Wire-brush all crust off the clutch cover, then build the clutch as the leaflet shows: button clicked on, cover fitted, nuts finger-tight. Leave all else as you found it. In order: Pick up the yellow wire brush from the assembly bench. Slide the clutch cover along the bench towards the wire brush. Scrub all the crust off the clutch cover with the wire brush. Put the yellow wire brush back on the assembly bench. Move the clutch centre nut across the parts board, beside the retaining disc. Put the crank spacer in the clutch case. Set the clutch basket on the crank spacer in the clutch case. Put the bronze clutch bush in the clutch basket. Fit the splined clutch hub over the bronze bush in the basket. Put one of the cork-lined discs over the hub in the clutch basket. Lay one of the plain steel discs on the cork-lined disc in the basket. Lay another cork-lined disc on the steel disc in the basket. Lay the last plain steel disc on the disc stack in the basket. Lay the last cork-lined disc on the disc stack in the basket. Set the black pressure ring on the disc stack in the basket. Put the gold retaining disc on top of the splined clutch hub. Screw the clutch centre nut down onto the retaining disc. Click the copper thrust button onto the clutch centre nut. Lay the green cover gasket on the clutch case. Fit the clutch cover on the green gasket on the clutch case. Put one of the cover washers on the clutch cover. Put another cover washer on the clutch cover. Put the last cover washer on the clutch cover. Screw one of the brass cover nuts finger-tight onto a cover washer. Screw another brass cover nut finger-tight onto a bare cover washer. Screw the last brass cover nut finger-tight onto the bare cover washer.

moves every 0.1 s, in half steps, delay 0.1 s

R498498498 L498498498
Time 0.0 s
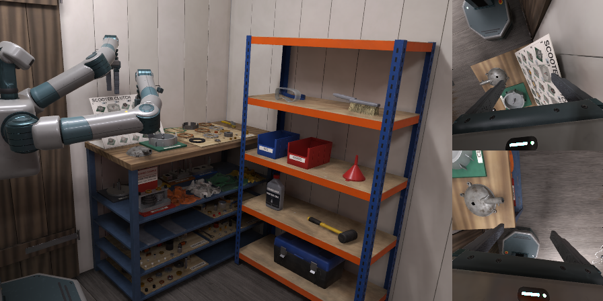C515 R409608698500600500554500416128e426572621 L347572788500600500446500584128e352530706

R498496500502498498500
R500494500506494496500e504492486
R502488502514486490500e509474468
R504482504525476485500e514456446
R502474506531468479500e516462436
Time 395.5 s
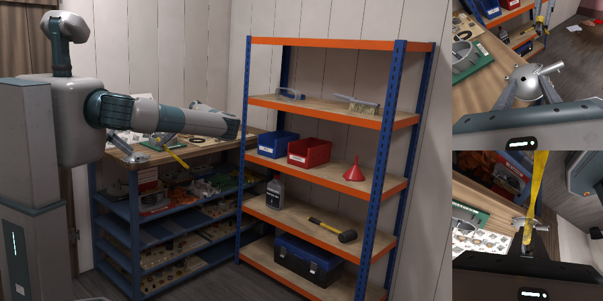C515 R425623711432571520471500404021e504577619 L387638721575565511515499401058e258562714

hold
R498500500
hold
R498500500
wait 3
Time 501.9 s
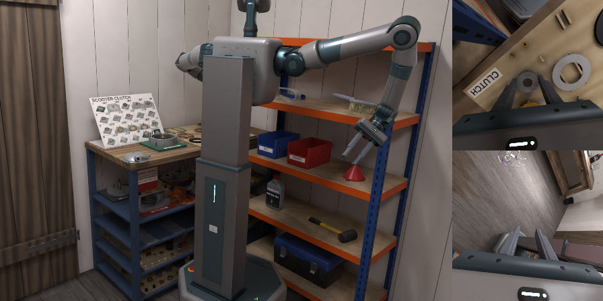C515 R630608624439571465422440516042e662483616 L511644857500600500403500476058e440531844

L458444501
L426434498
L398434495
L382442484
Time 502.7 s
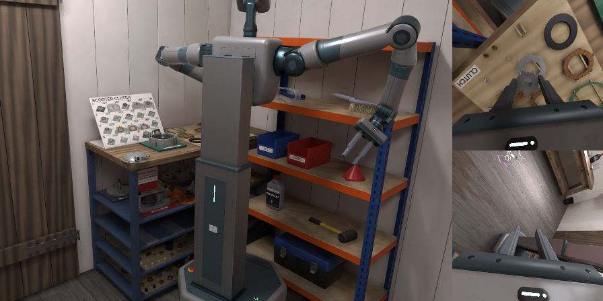C515 R630608624439571465422440517042e661482616 L483626852500600500403500476058e411521827

L391476410
L391476408
L391476408e412486363
L391478410e419486355
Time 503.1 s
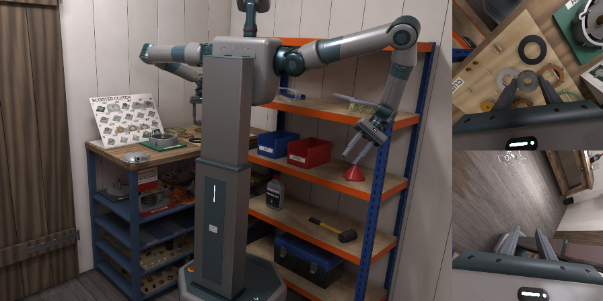C515 R630608624439571465422440516042e662483616 L463622837500600500403500476058e392518806

L391482410e429486350
L389490412e441478346
L387498414e455470350
L389504412e465464351
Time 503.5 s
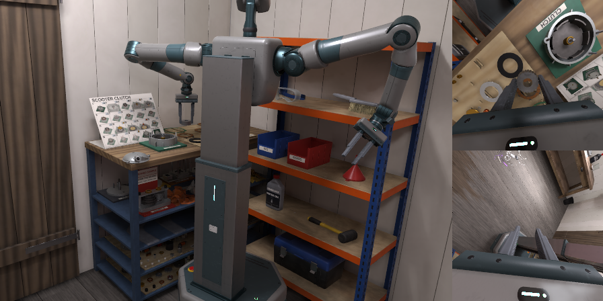C515 R630608624439571465422440516042e662483616 L443619820500600500403500476058e379515779

L395508409e477460357
L405510405e486458365
L417510405e496460380
L439506422e501468406
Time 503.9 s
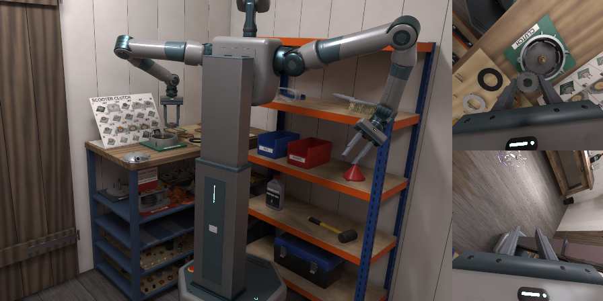C515 R630608624439571465422440516042e662483616 L424621804500600500403500476058e374509752

L462502445
L481500471
hold
hold
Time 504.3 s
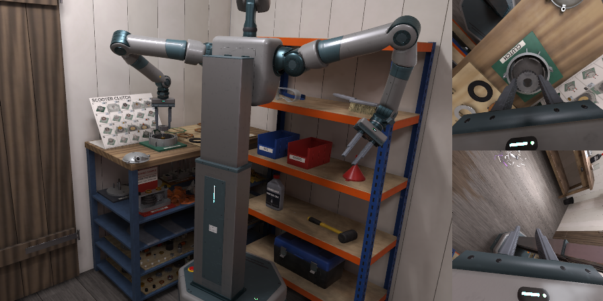C515 R630608624439571465422440516042e662483616 L415622792500600500403500476058e375504738

hold
hold
L500504500
L500512500
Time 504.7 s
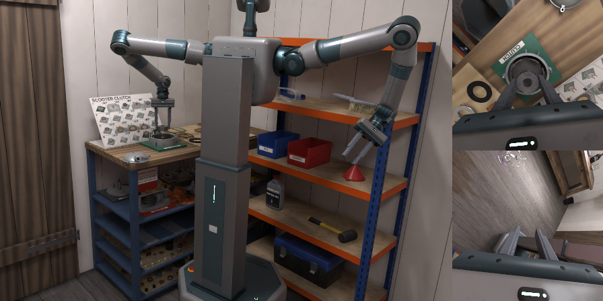C515 R630608624439571465422440516042e662483616 L415623792500600500403500476058e375504738

L502522500
L502532500
L500538500e498526514
L500542500e498532514
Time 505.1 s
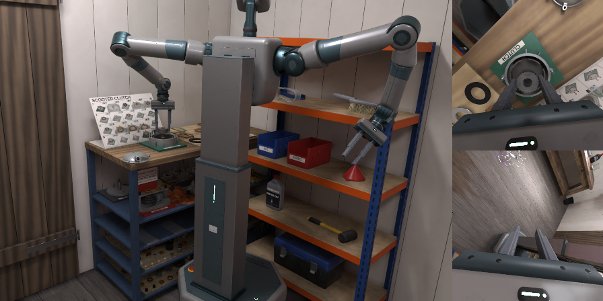C515 R630608624439571465422440516042e662483616 L415627792500600500403500476058e374506740

L500546500e498536514
L500546500e497532516
L500538500e499528516
L500524500
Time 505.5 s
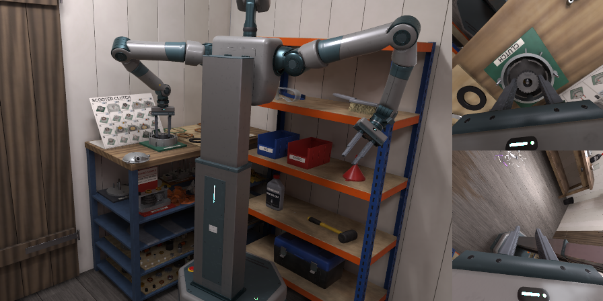C515 R630608624439571465422440516042e662483616 L415636792500600500403500476058e374513743

hold
hold
hold
hold
hold
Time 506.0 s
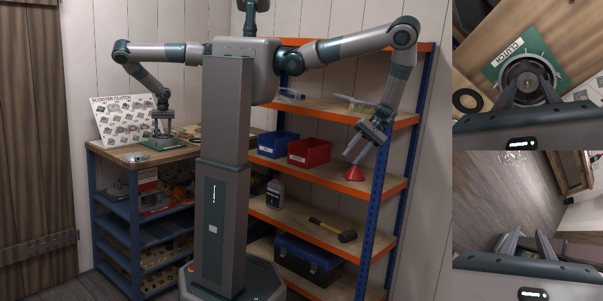C515 R630608624439571465422440516042e662483616 L415639792500600500403500476058e374515745

L500500500500500500515
L500500498500500500508
hold
hold
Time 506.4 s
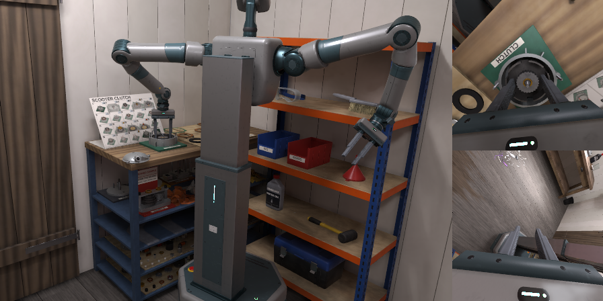C515 R630608624439571465422440516042e662483616 L415639792500600500403500476066e374515745

L498496500
L498488502
L500472502
L500452500
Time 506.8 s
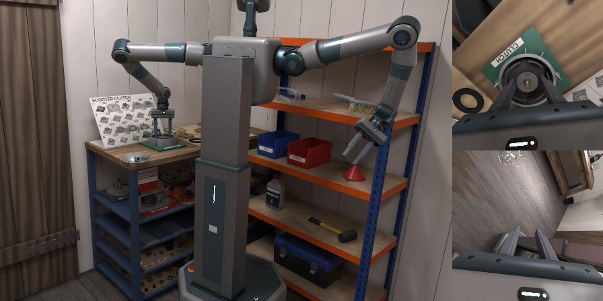C515 R630608624439571465422440516042e662483616 L415638792500600500403500476066e374515744

L500438500e501456474
L500432500e503458470
L502440500e503464472
L500454500
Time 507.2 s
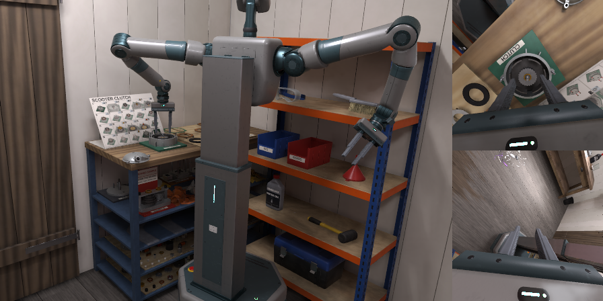C515 R630608624439571465422440516042e662483616 L415627792500600500403500476066e374508741

L502472508500498500540
L507484522500494498540
L518486549500488500540
L531482581500482500500e498524572
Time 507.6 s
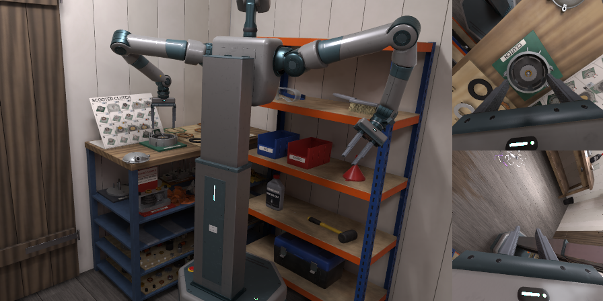C515 R630608624439571465422440516042e662483616 L416621794500600500403500474115e375504739

L542476609500476500500e499534594
L550474624500472500500e504540608
L552472628500470500500e512532618
L552472628500468500500e518530619
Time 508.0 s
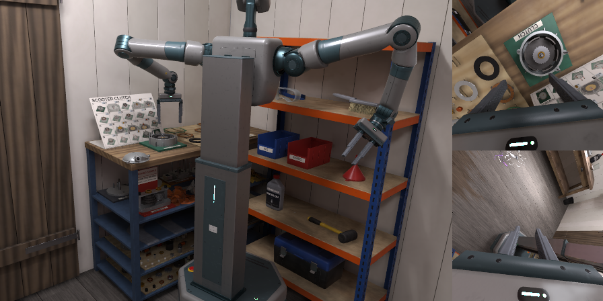C515 R630608624439571465422440516042e662483616 L423617814500600500409500459115e374509755

L552470630500468500500e524526617
L552472630502470500500e532524617
L552474630502470500500e538520617
L552478628502470500500e546516616
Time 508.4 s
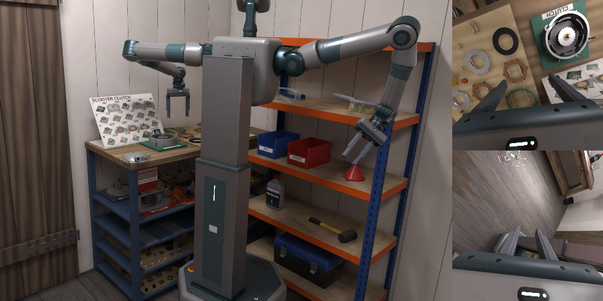C515 R630608624439571465422440516042e662483616 L433612838500600499419500442115e378514777

L554482630502468500500
L554482630502470500500
L554482630502470500500
L552482628502470500500
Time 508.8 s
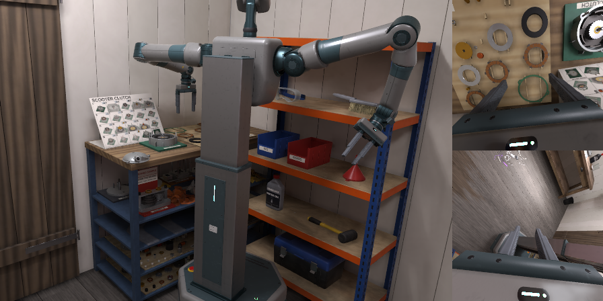C515 R630608625439571465422440516042e662483616 L442609862500600499432500427115e388517798

L550484628502470500500
L552482628502470500500
L550482628502468500500e589500597
L552482628502468500500
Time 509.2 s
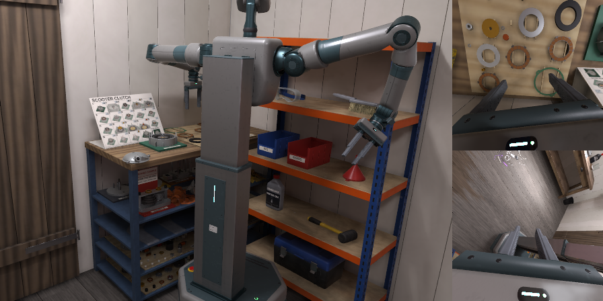C515 R630608625439571465422440516042e662483616 L452606886501600499447499415115e401518817

L552482630502470500500
L552484630502472502500
L548484624504476502500
L546484616504480502500
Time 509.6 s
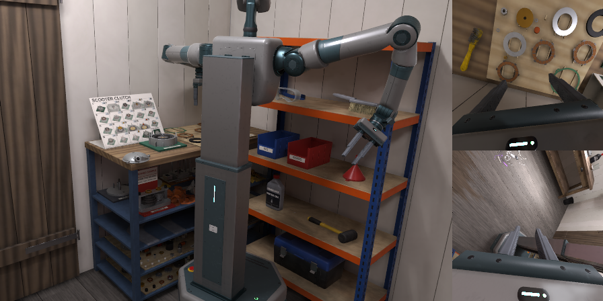C515 R630608625439571465422440516042e662483616 L462603910501600498464499407115e421518834

L537486601504488502500
L528490575
L516492549
L505494522
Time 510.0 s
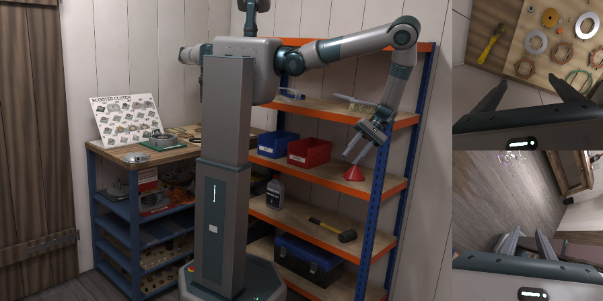C515 R630608625439570464422440516042e662482616 L469601927501600499471499404115e443520846

L498496508502500500500
hold
hold
hold
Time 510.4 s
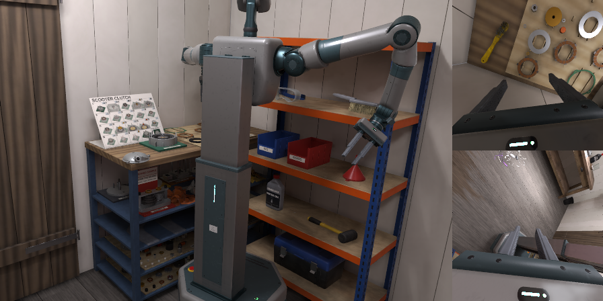C515 R630608624439571465422440516042e662482616 L469601929501600499471500404115e448521848

R500502500 L500502498
R500510498e502512502 L500508498e504506502
R498524498e502524502 L498522496e504518502
R498538498e502540502 L498536498e504534502
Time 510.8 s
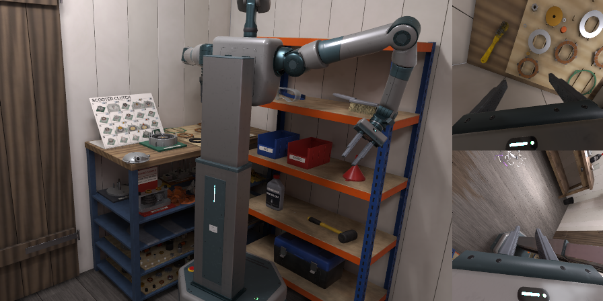C515 R630609624439571465422440516042e662483616 L469602929500600500471500404115e448521848

R498552498e504554500 L498550498e506550502
R500554498e504558500 L498554498e506554502
R500552498e502554500 L498550498e506552502
R500550498e500552500 L498548498e504550502
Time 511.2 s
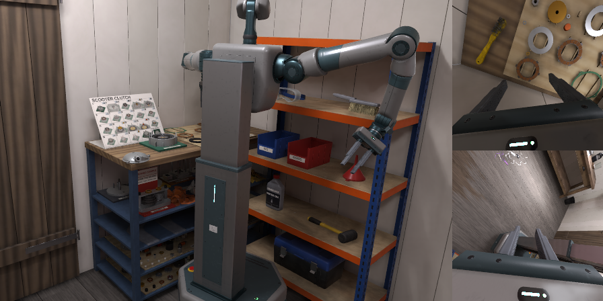C515 R630619624439570465422440517042e662492616 L469612929500600500471500404115e448529848

R498552498e500554500 L500550498e504554502
R498554498e502556500 L500554498e504556502
R498552500e502554500 L498552498e504554502
R498550500e502552500 L498550498e504552502
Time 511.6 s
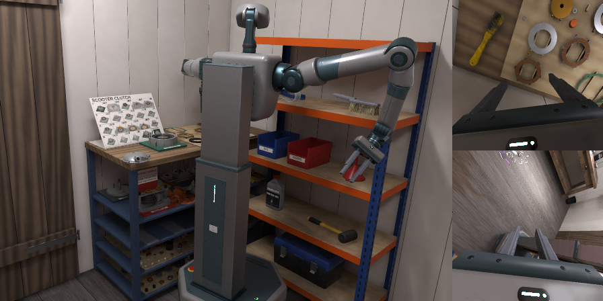C515 R630628624439571465422440516042e662501616 L469621929500600500471500404115e448538848

R498546498e500548500 L500544498e504550502
R498548498e500550500 L500546498e504550502
R500548498e500550500 L498546498e504552502
R500544498e498546500 L498542498e502550500
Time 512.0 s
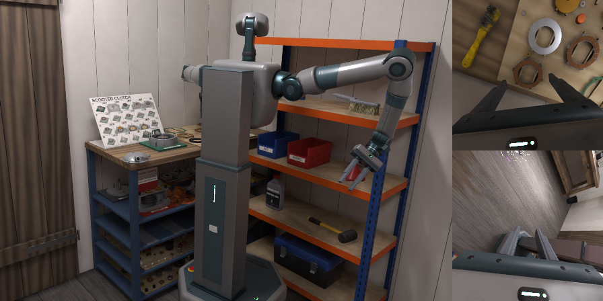C515 R630637624439571465422440516042e662510617 L469630929500600500471500404115e448547848

R500530498e496534500 L498530498e502540500
L500514498
R498504498
hold
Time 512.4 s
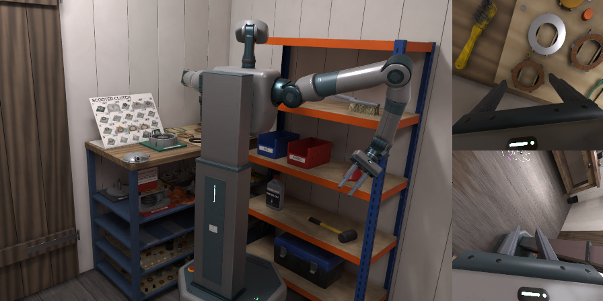C515 R630642624439570464422440516042e662517616 L469635929500600500471500404115e448554848

hold
hold
hold
L498510498
L498522496
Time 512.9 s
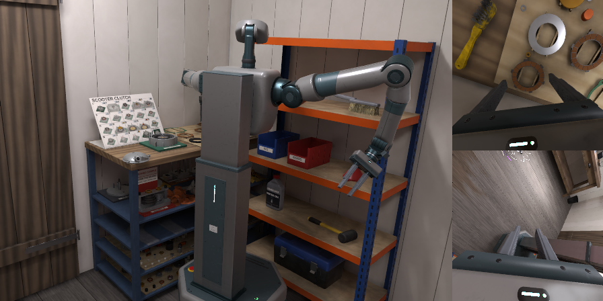C515 R630643624439571465422440516042e662517616 L469635929500600500471500404115e448554848

L498536496
L498542496
L498534498
L500520498
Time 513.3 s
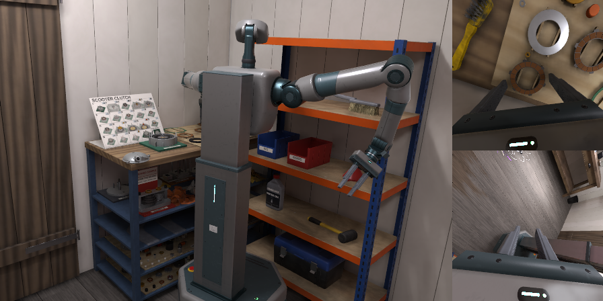C515 R630643624439571465422440516042e662517616 L469641929500600500471500404115e449557848

L500506498502500500500
hold
hold
hold
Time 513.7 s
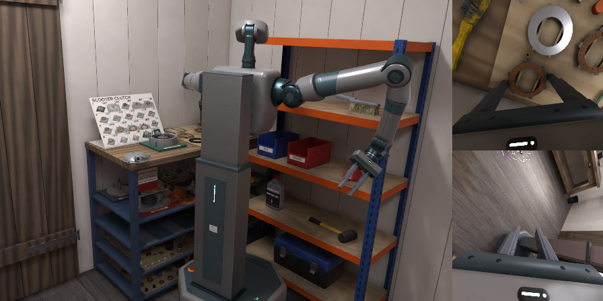C515 R630643624439571465422440516042e662517616 L469644929500600500471500404115e449559848

hold
R500500500 L500500498500500500460
L500500498500500500460
L500498498500500500460
L500498498500500500490
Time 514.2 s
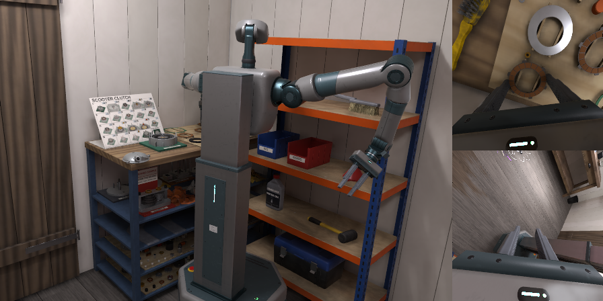C515 R630643625439571465422440516042e662517616 L469644929500600500471500404101e449559848

L498498498500500500490
L498498498500500500490
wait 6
L500498496
hold
hold
hold
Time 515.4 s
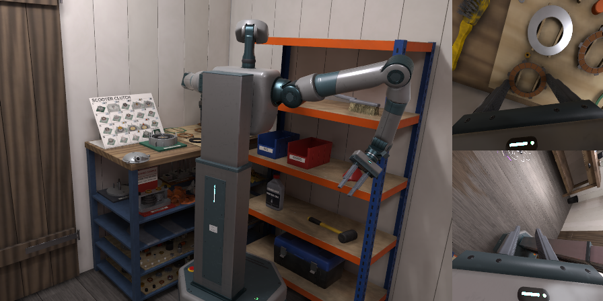C515 R630643625439571465422440516042e662517616 L469644929500600500471500404101e448558848

hold
R498492498 L498490498
R498480498e500482500 L498480498e506482502
R498466498e500468500 L498464498e506466502
R500452498e500454500 L500450498e506454502
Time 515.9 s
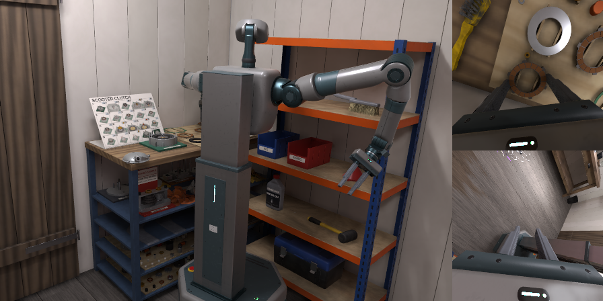C515 R630640625439570464422440516042e661516616 L469642929500600500471500404101e448558848

R500442498e498446500 L500438498e504450502
R500440498e498442500 L500436498e504448502
R498442498e500446500 L498440498e504446502
R498448500e502450500 L498446498e506448502
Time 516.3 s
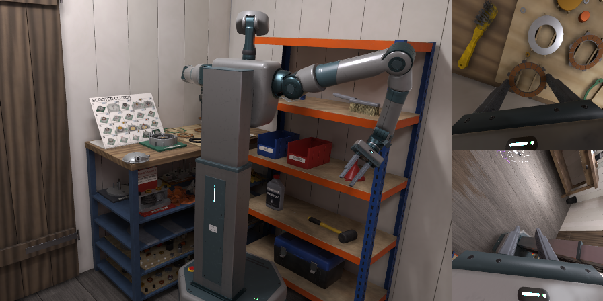C515 R630630624439571465422440516042e661506616 L469631929500600500471500404101e448548847

R498446500e500450500 L498444498e506448502
R500450498e502454500 L500448498e506452502
R500448498e502452500 L500446496e506450502
R498448498e502450500 L498446496e506450502
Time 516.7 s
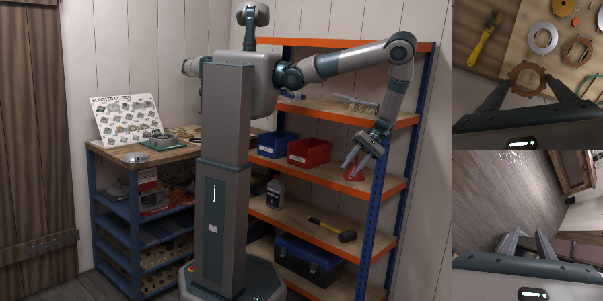C515 R630620625439571464422440516042e661496616 L469622929500600500471500404101e448538848

R498448498e502450500 L498444498e506448502
R498446498e500448500 L498442498e506448502
R500448498e500450500 L500446498e506450502
R500450498e500452500 L500448498e506452502
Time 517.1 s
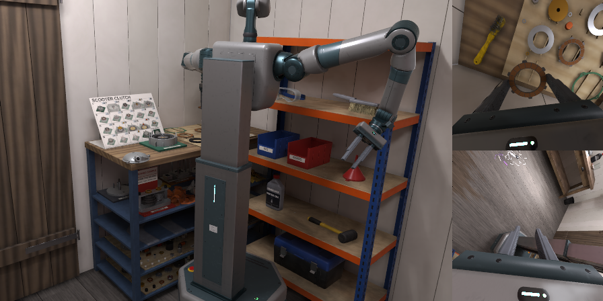C515 R630611625439571465422440516042e661486616 L469612929500600500471500404101e448529847

R498458498e504460500 L498458498e508458502
R498470498e506472500 L498470498e510466502
L498484496
hold
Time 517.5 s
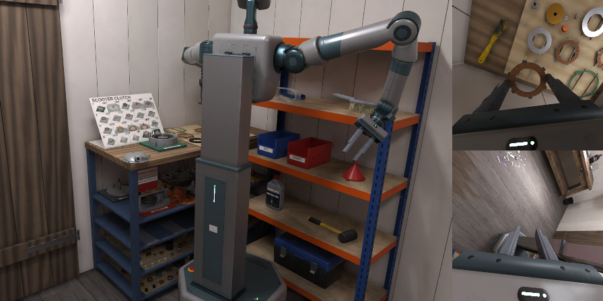C515 R630604625439571465422440516042e661479616 L469605929500600500472500404101e448520848

L500496498
hold
hold
hold
L493498482
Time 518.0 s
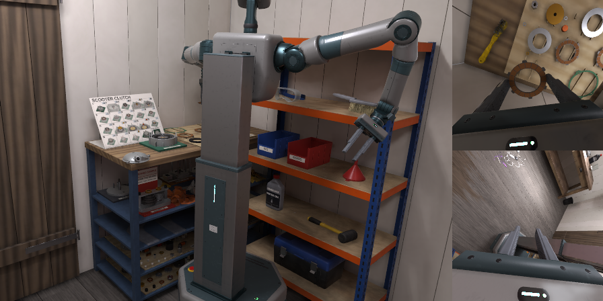C515 R630604625439571465422440516042e662478616 L469605929500600500472500404101e449520848

L485500463
L470504431
L459506403
L450508378
